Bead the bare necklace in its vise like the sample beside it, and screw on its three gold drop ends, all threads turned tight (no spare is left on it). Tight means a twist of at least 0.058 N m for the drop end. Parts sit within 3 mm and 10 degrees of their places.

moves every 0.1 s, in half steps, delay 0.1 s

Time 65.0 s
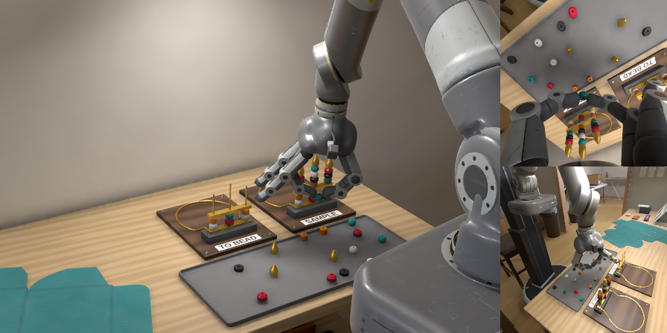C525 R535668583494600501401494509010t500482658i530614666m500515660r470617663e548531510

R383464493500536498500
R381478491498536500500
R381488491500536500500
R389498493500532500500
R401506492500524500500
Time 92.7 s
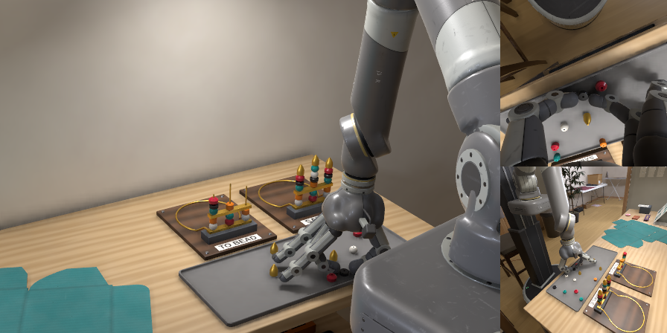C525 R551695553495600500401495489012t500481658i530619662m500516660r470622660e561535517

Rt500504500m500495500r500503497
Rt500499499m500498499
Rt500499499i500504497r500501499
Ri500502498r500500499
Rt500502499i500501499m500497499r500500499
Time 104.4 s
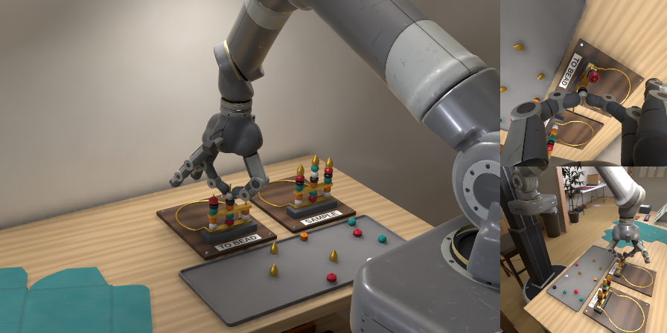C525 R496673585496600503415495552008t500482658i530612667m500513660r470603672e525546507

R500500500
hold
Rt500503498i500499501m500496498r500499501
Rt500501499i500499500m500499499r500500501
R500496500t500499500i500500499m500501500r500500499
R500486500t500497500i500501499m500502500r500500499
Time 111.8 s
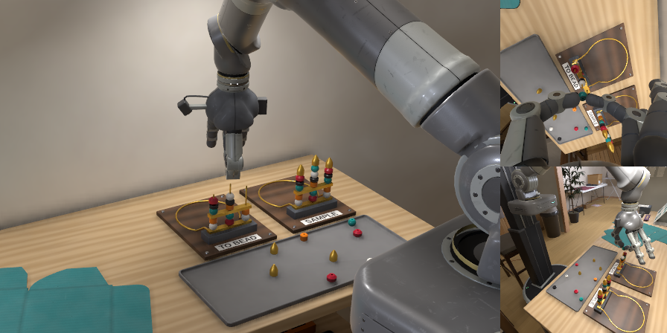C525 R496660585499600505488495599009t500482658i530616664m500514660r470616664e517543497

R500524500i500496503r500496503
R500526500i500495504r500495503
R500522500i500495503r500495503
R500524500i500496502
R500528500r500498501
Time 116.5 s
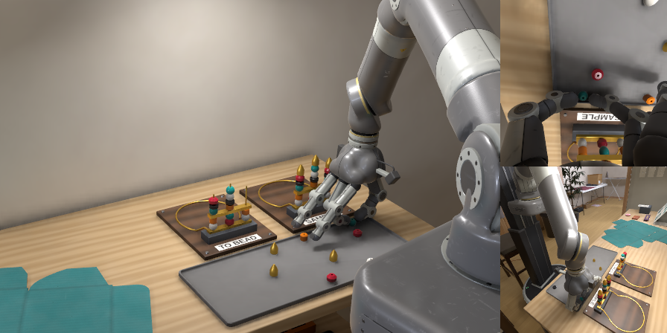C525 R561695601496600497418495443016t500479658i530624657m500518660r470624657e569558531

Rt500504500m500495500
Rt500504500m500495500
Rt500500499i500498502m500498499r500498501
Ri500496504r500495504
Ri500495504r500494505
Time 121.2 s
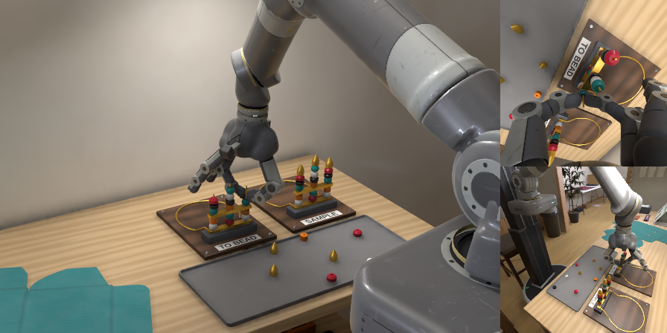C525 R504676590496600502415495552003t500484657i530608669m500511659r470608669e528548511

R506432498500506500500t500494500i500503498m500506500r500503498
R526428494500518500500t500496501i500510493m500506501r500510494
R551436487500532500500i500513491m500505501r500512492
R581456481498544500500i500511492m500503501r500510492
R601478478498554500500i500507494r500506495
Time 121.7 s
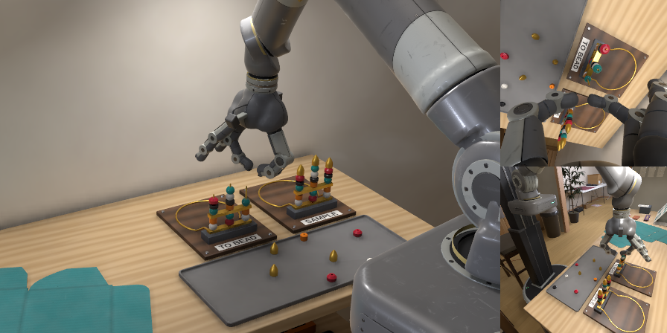C525 R512659588496600504426494567015t500479658i530619662m500518659r470619662e532535504

R609498477500560500500r500505496
R609508475500564500500e509480487
R607516475498566498500i500502498r500503497
R605524475498568498500i500501499r500503497
R605532475500568500500
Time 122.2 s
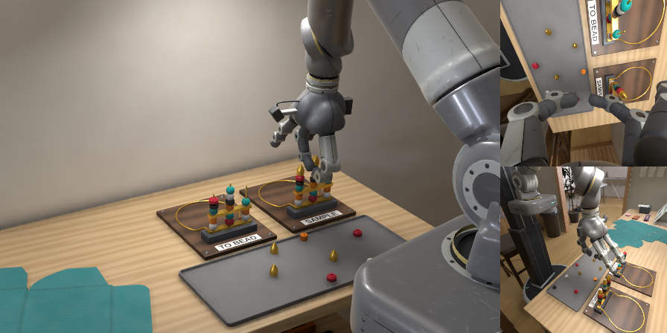C525 R542660581498600505477495597017t500479658i530624657m500519660r470622659e536529501

R605538475500568500500r500504496
R599544478500566498500
R595550478500564498500
R591556478500560500500
R585562481500554500500
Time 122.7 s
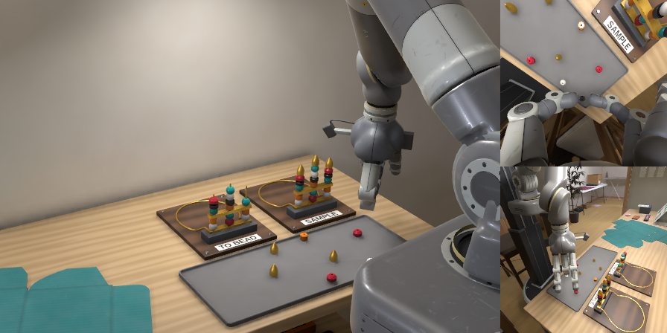C525 R570672575502600505541495591017t500479658i530624657m500519660r470622659e540535509

R565566486500544498500
R544564491500532498500e502548534
R522548495500520500500e500538524
R508530498502512500500
R502514498
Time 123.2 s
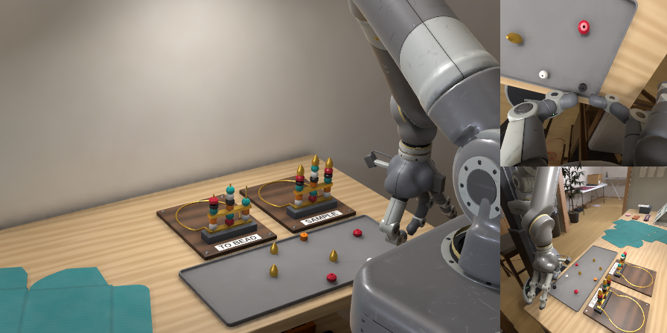C525 R583688572503600503569495572017t500479658i530624657m500519660r470622659e541545517

hold
R500500500
hold
R500502500
R500516502
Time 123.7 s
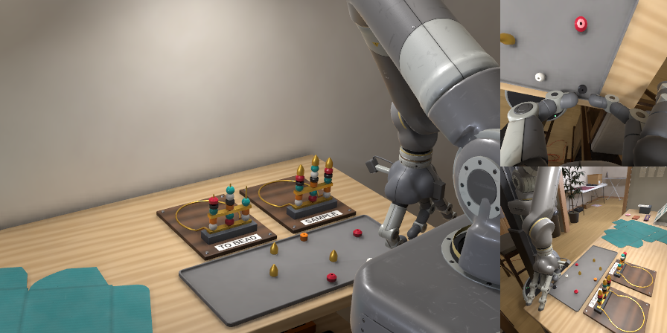C525 R584689572504600504570495572017t500479658i530624657m500519660r470622659e542546517

R500530502
R500528500
R500518500
R500510500
R500506500
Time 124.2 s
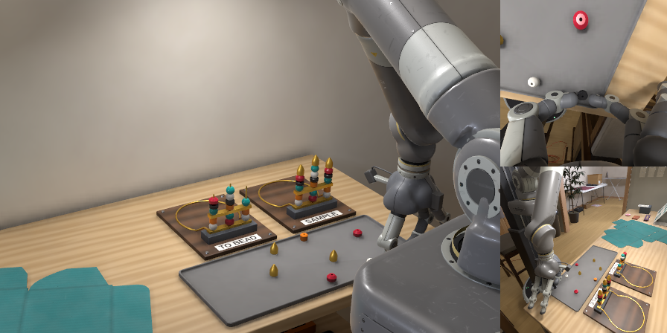C525 R584695572504600504570495572017t500479658i530624657m500519660r470622659e542550520

hold
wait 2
Rt500505500m500495501r500503497
hold
Rt500505500m500495500
Rt500501500r500503497
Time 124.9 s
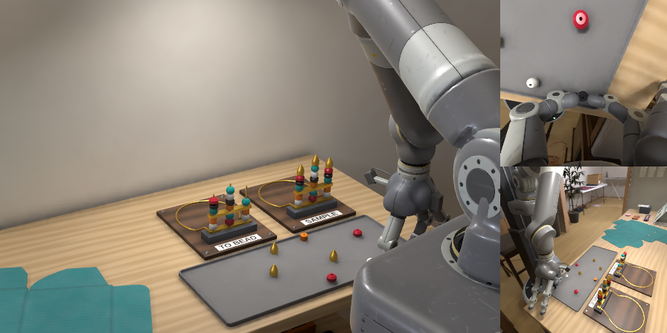C525 R584696572504600504570495572010t500482658i530624657m500515661r470621660e542550520

Rt500500499i500498502m500497498r500502498
Ri500495504r500501499
Ri500494505r500500499
Ri500495505r500500499
R500494500
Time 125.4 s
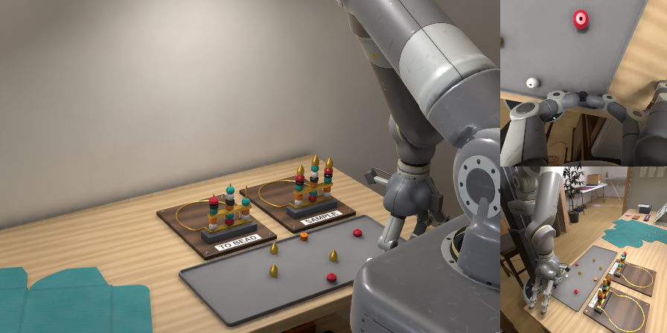C525 R584696572504600504570495572010t500481658i530619661m500515660r470618663e542550520

R500482500i500497502r500503498
R496460500500496500500i500499500
R488436503500490500500
R468422506498482500500i500499500
R449414511498476500500
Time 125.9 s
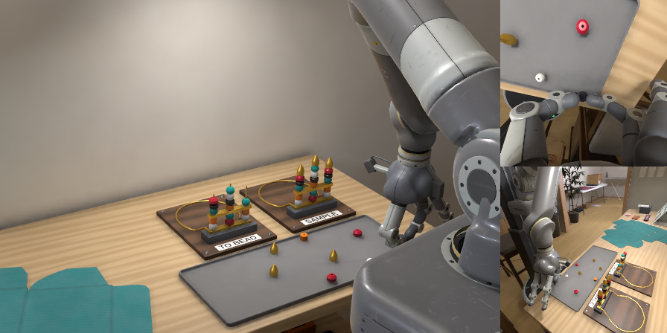C525 R582685572503600505566494575010t500481658i530617663m500515660r470618663e541541514

R427418517500472500500
R413428519500470500500
R403442522498468500500
R397454524498466498500e464492468
R393464525500466500500e464500474
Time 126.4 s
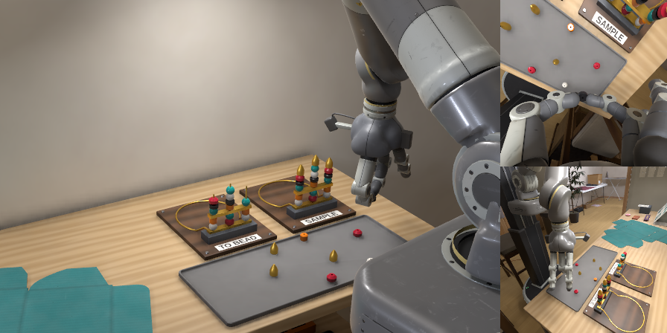C525 R559665578502600505542495591010t500481658i530615664m500515660r470618663e533532502

R391470523500466500500
R391478523500466500500
R389484525500466500500
R387492527500468502500
R389500527500470502500
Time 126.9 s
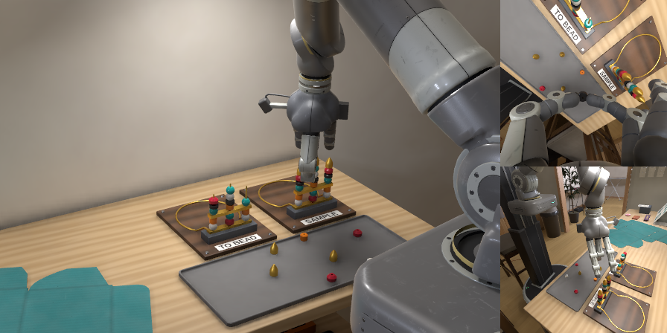C525 R528658585501600505509495599010t500481658i530615664m500515660r470618663e525536498

R397510523500474500500
R411520520500480500500
R437526514500486502500
R468524508500492502500
R488518503
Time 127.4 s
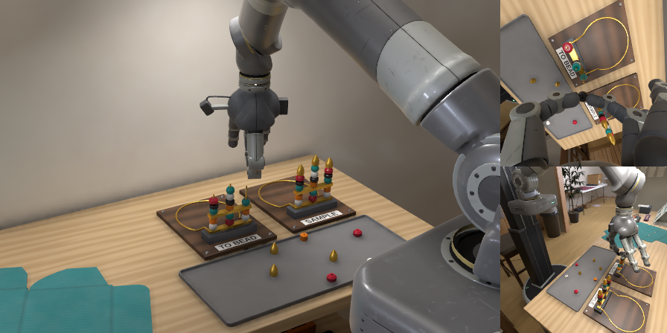C525 R505662590500600505489495599010t500481658i530615664m500515660r470618663e519546502

hold
R500500500502500502500
hold
hold
R500512500t500502498i500499501r500501499
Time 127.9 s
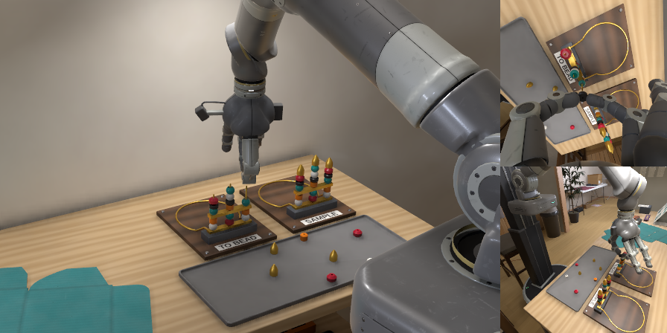C525 R504664590499600505489495599010t500481658i530615664m500515660r470618663e519546502

R500524502t500503498i500499502r500500499
R500526502i500498502r500499500
R500524500i500496503m500497499
R500532498
R500540500e490526507
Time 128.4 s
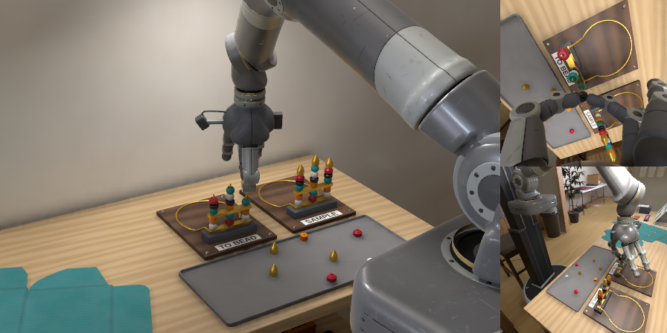C525 R504670590499600505489495599010t500481658i530612667m500515660r470612668e519550504

R500532500
R500514500
R500504500
hold
hold
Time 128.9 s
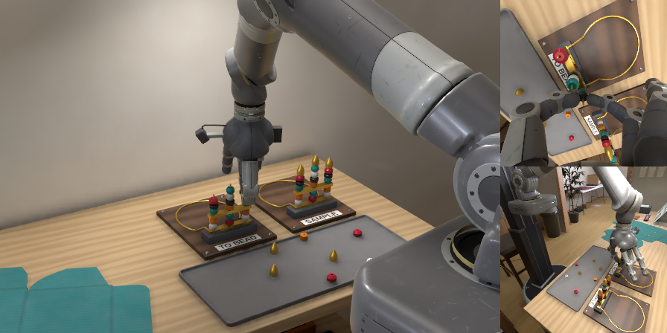C525 R504676590499600505489495599010t500482658i530611667m500515661r470611668e517553505

hold
hold
R500498500t500501499r500505497
R500496500t500501500m500499500r500502499
R500488500t500499500m500501500r500499500
R500476500t500498500m500503500r500498502
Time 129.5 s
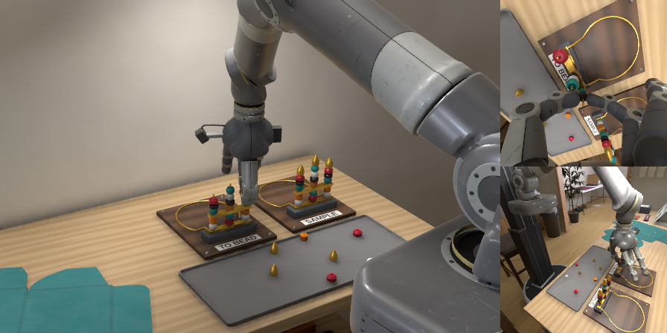C525 R504675590499600505489494599010t500481658i530611667m500515661r470613667e518552504

R502458500t500496500m500504500
R506446496500504500500t500498500i500505497m500504500r500504498
R521454479500510500500i500509493r500509493
R538472462498518498500i500509493r500509492
R554494442498530498500i500507494r500505495
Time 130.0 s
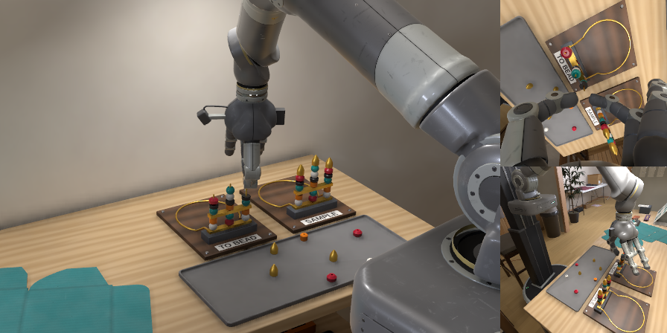C525 R507664587499600506494494600017t500479658i530618663m500519661r470617664e519542499

R568512430500540500500i500505496r500505496
R573524423500544500500i500503497m500500499r500507494e496468464
R573532423498548500500r500509492e492480470
R571540425498550498500i500501499r500505496
R572542429500550498500i500503497r500504496
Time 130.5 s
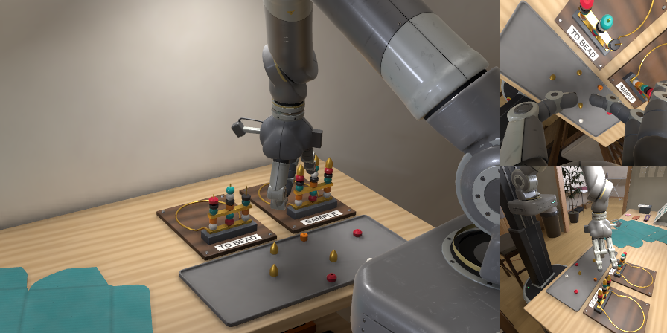C525 R526670567501600505535495594018t500479658i530621660m500519660r470622659e518534490

R568548430500548500500i500505496r500502498
R564552434498544500500
R553556445498534498500i500502498
R540552459500526498500
R523540477500516500500
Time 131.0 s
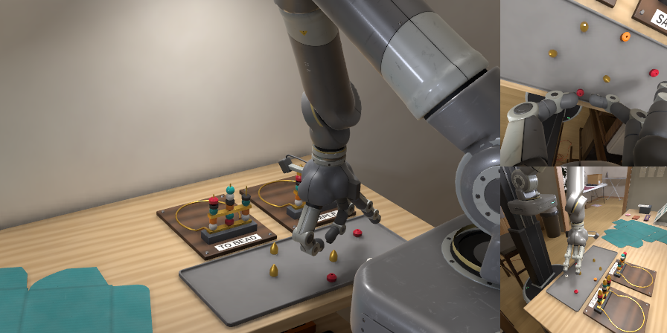C525 R543684550504600504569495572018t500479658i530625657m500519660r470625657e519536493

R511526487500508500500
R504514496
hold
hold
hold
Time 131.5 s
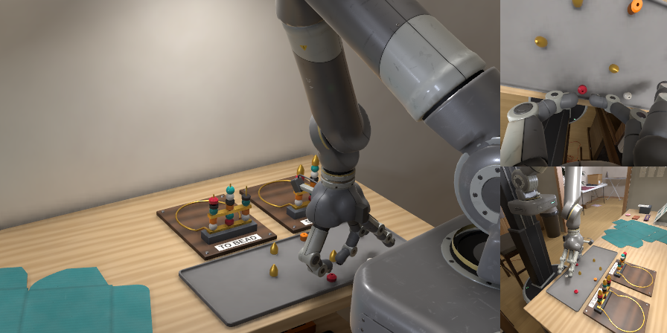C525 R545689547504600504573494568018t500479658i530624657m500519660r470625657e519538495

hold
R500514500
R500528502
R500526502
R500518500
R500510498e494510502
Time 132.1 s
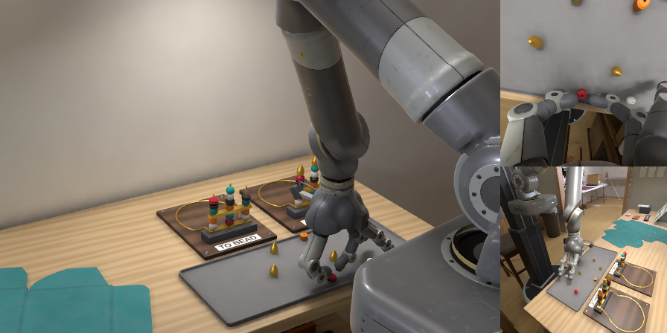C525 R545694548504600504573495568018t500479658i530624657m500519660r470625657e519541498

hold
R500502500
hold
hold
hold
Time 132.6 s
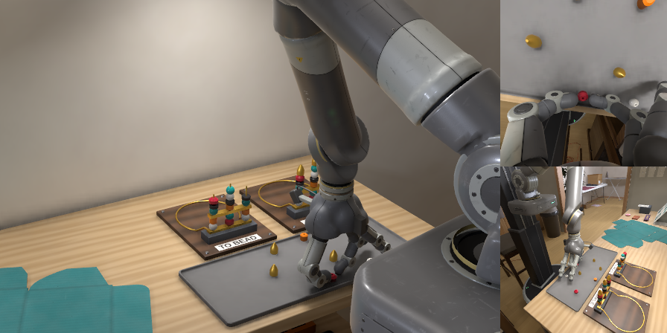C525 R545695547504600504573494568018t500479658i530624657m500519660r470625657e518542498

Rt500504500m500496500
Rt500505500m500495500
hold
Rt500504500m500495500
Rt500500499i500499501m500498499r500498502
Ri500496504r500495504
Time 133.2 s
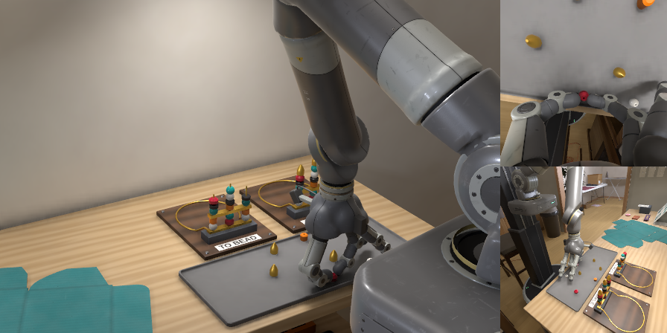C525 R545695547504600504573494568010t500483658i530624657m500516661r470625657e518542498

Ri500495504r500495504
Rr500496504
R500498500t500501499i500497502m500498499r500496503
R500490500i500497503r500496503
R498476502500496500500
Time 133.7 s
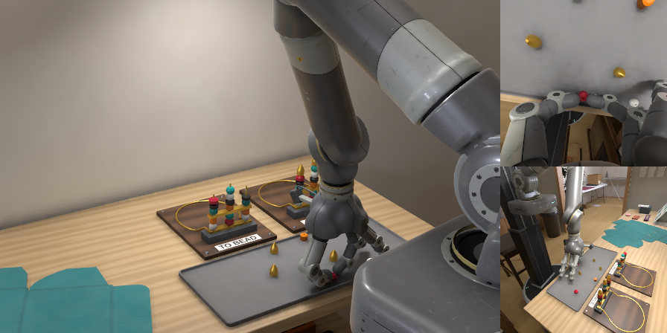C525 R545694547504600504573494568010t500482657i530619662m500515660r470618663e518542497

R487460513500484500500
R472448528498470500500i500502499
R457442547498452500500
R442440560500438500500
R436444566500432500500
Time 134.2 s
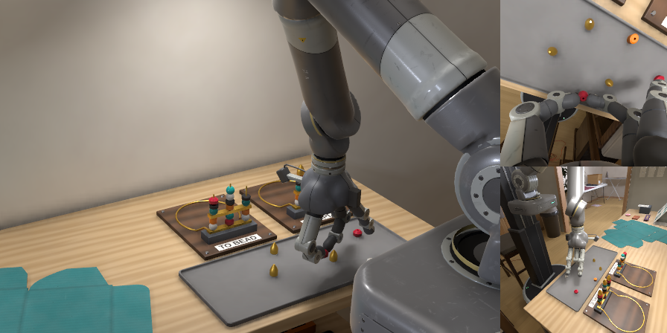C525 R538681555502600504550495587010t500482657i530618663m500515660r470616664e520535492

R432448568500432500500
R432454572500436500500
R433458574500444500500
R430462573500464500500e493526518
R430466571500484500500e485536519
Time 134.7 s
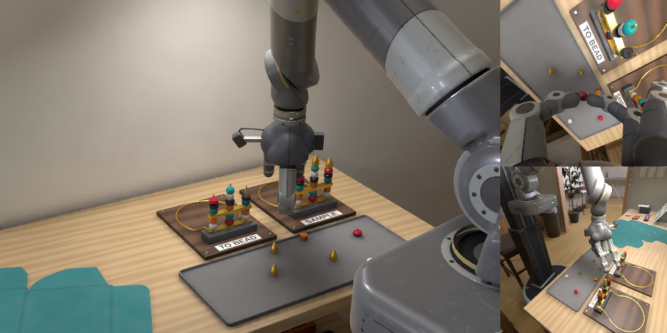C525 R519668575500600505493495600010t500482657i530618663m500515660r470616664e521537496

R438474564e487538521
R449482555e489538521
R466494536502500502500
R479502519
R491502509
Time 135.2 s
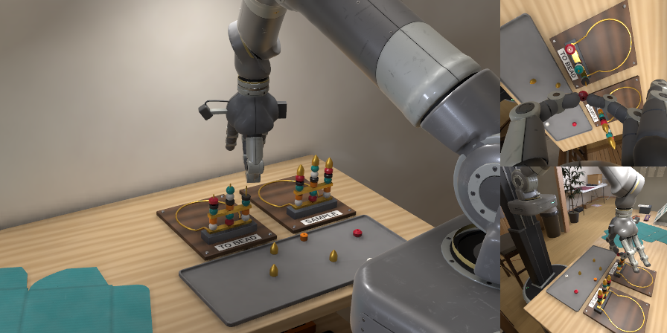C525 R505663589500600505488495599010t500482657i530618663m500515660r470616664e519546501

hold
hold
hold
R500512500t500502500i500501499m500497499r500498501
R500524500i500500499r500497502
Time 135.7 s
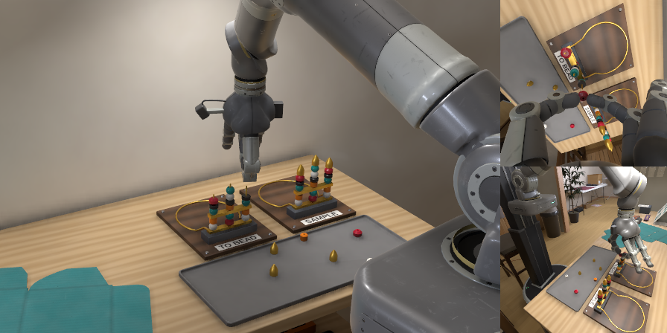C525 R504663590500600505488495599010t500482657i530618663m500515660r470616664e519547502

R500526500i500499500r500497503
R500522500t500502499r500497502
R502524500
R502526500r500499500
R500522500i500505496r500499500
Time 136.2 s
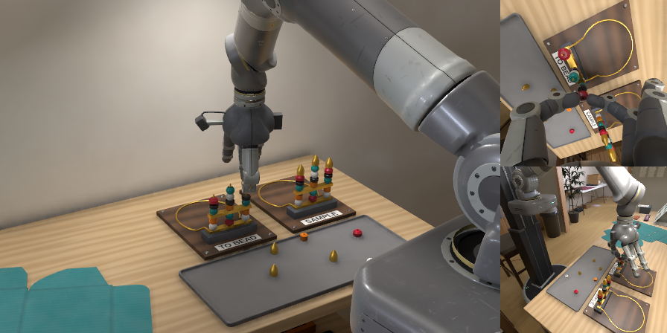C525 R504671590500600505488495599010t500482658i530612668m500515660r470611667e518550503

R500512500
R500504500
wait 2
Rt500501499i500502498m500499499
R500496500t500501500i500501500m500499500
R500488500t500498500m500502500
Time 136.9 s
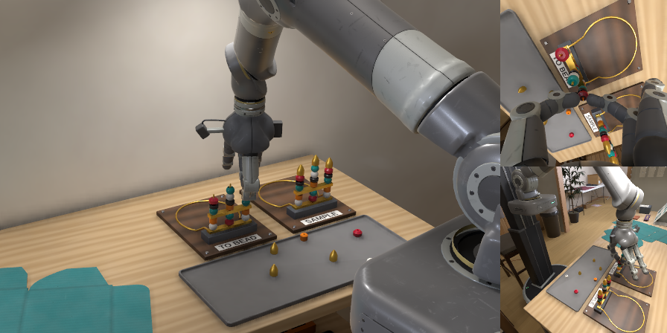C525 R504673590500600505488495599010t500482658i530611668m500515660r470610668e518551504

R500480500t500497500i500502499m500503500
R500464496i500500501
R503448492500498500500i500506496m500502500r500507495
R509436479500494500500i500507494r500509494
R514434467498490500500i500506495r500511492
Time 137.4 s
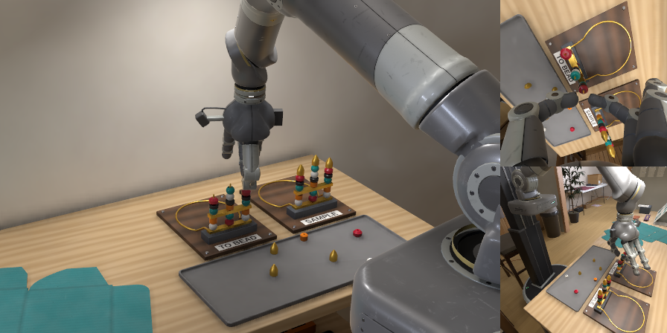C525 R505663589499600506487494599016t500479658i530614666m500518660r470614665e520542500

R514444463498492500500i500505496
R510462467500494500500i500506495r500505496
R507484478i500505496r500503497
R505500488498498498500i500505496r500502498e493498490
R502506496i500505496
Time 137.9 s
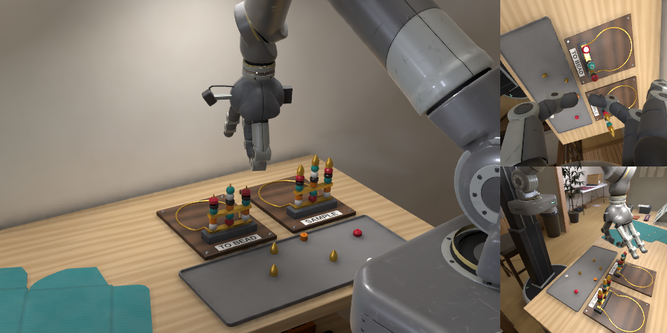C525 R508653581498600506481494598016t500479658i530619662m500518660r470623658e522533493

Ri500505496
Rr500501500
hold
Ri500502498m500501500
Rt500492508m500509507
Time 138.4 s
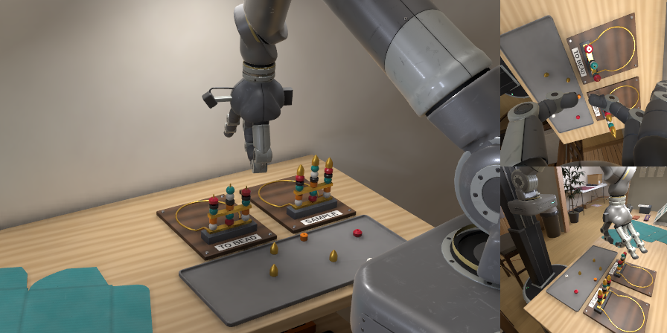C525 R508653580499600505481495598016t500479658i530623659m500518660r470625656e521534493

Rt500473519m500530519
Rt500446520m500548519
Rt500441510m500555509
hold
Rm500524496
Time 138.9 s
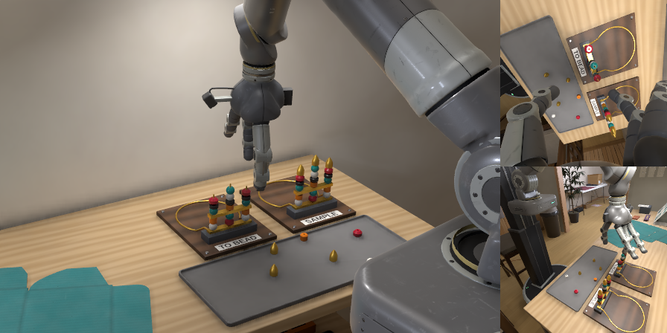C525 R508653580499600505481495598128t500424680i530623659m500575681r470625657e521534493

Rt500489497m500511498
Rt500494498
Rt500500499i500502498m500496500
R500498498t500510499m500488500
R502494498t500510499m500489499
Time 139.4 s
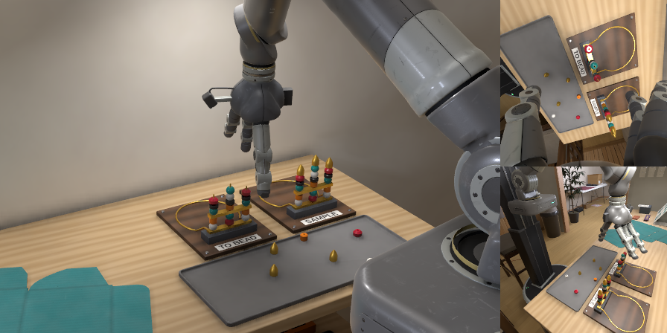C525 R508653580499600505481495598152t500411677i530622659m500587679r470625657e521534493

R502490496t500509499m500490499
R503488492t500508499m500489499
R505486488t500507500m500488500
R507484482t500507500m500487500
R506484476t500507500m500487501
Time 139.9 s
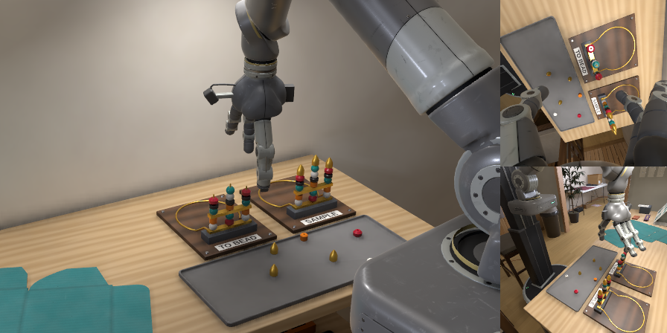C525 R509650578499600505481495598119t500425676i530622659m500567678r470625657e523530490

R508484471t500507499m500487500
R512488465t500508499m500488500
R516492461t500508500m500488500
R515498457t500509500m500488500
R515504455t500510500m500488500
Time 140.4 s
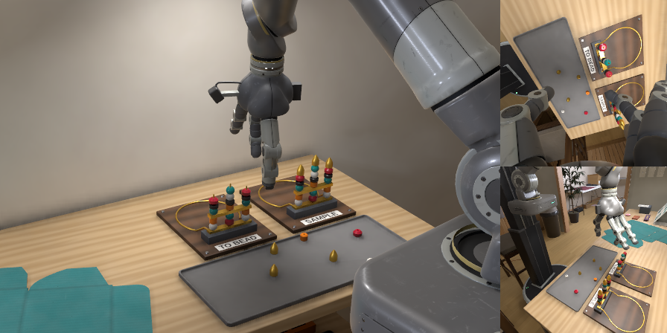C525 R512647569499600505481495598089t500436676i530622659m500548678r470625657e525523483

R515512457t500511500m500488500
R516522461t500510500m500488500
R512530465t500510500m500488500
R510536469t500512500m500488500
R508540473498498500500t500512500m500495500
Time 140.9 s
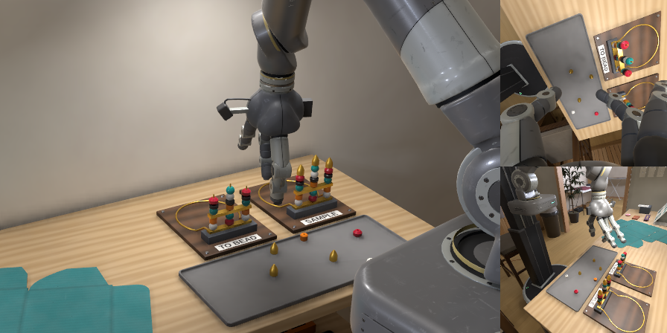C525 R516653558499600505481495598056t500450676i530622659m500530678r470625657e526520479

R509542479498496500500t500512500m500495500
R507544484498494500500t500512500
R505548486498492498500t500512500
R503546490498492498500t500513500
R503546490498492500500t500502499i500502498m500496499r500499501
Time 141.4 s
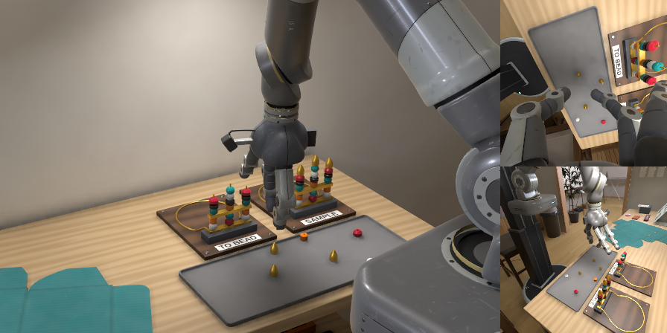C525 R517665552500600503476497597032t500468676i530622659m500523678r470625657e524524484

R504546494498492500500t500501499i500499501m500495498r500496503e489524523
R504544496498492500500t500501500i500503497m500499500r500500499
R500540498498494500500t500505499i500501499m500498499r500499501
R500534498498496500500i500499501r500495504
R500526498498496500500i500498502r500493506
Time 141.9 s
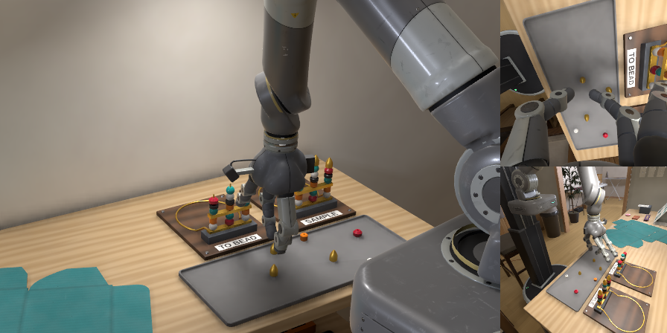C525 R518677551500600501469499595023t500473675i530620661m500519677r470623658e522531491

R500522498t500499501i500505496m500502501r500503497
R502516500500498500500t500501500i500503497m500499500r500502498
R502514500i500499500r500498502
R500512500t500502501i500504497m500503501r500503497
R500512500500498500500t500501501i500503497
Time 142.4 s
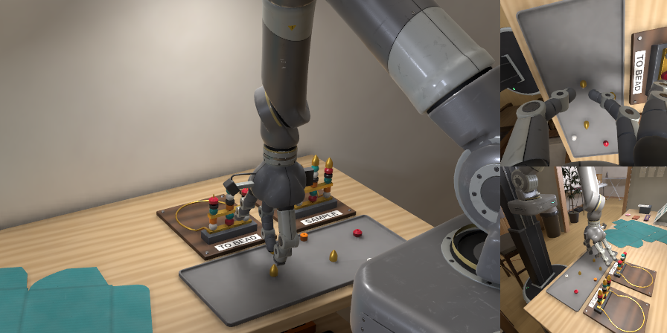C525 R518683551500600500467500594021t500475675i530617663m500519677r470620661e522534493

R500506500i500507494
hold
hold
Rr500501500
R500504500
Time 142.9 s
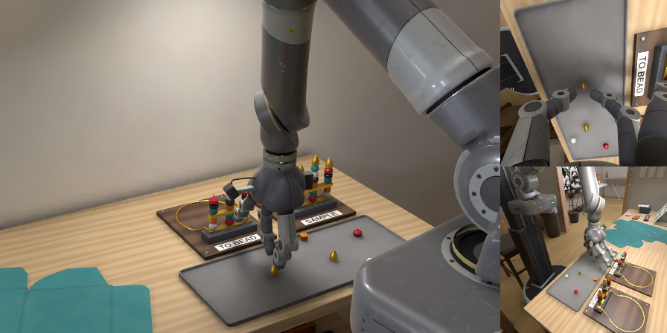C525 R518684551500600500466500594024t500475676i530624658m500522678r470624657e522534494

R500518500
R500534500
R500532500
R500520500
R502510500
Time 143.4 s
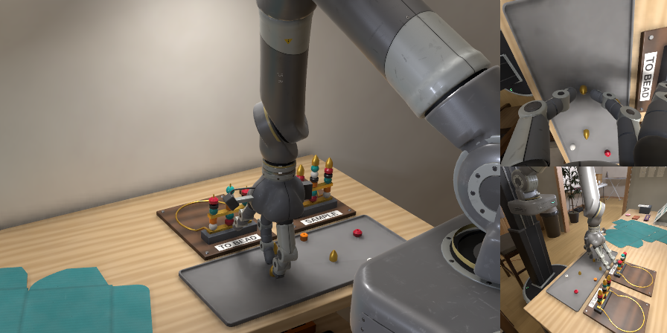C525 R518690551500600500466500594024t500475676i530624657m500522678r470625657e521538497

R500504500
R500502500
hold
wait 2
Rt500505500m500495500
hold
